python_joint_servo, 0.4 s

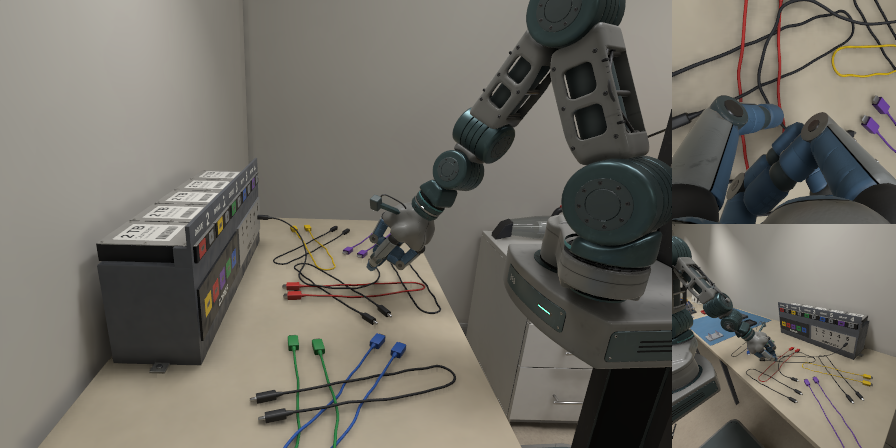R joints -62 120 17 140 -13 -9 70, 410 -144 69, 47 -32 -83, -58 -81 -1, 9, tips 0 -14 157, -23 0 96, 0 14 158, 16 0 126. Torso joints 581. Base. Camera 574 665 434, -9 -94 -33, -100 8 3
arm.servo_j([-1.078, 2.086, 0.298, 2.443, -0.227, -0.156, 1.216])
arm.gripper.move(0.009)
arm.move_thumb(0.000, -0.014, 0.157)
arm.move_index(-0.023, 0.000, 0.096)
arm.move_middle(0.000, 0.014, 0.158)
arm.move_ring(0.016, 0.000, 0.126)
torso.move(0.581)
base.move(0.000, 0.000, 0.000)

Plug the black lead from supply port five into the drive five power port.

arm.servo_j([-1.150, 1.914, 0.331, 2.419, 0.096, -0.231, 1.733])
arm.gripper.move(0.008)
arm.move_index(-0.024, 0.000, 0.097)
arm.move_middle(0.000, 0.014, 0.157)
arm.move_ring(0.020, 0.000, 0.120)
